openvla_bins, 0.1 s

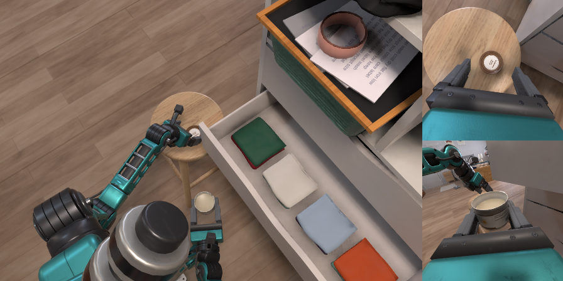R -19 196 1156, -6 -88 47, 100 -9 -3, 62. L -82 -31 1324, 39 -7 92, 78 55 -28, 93. Camera 1721, -6 -39 -92

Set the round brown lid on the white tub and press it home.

128 128 128 128 128 128 141 130 127 132 128 128 128 251
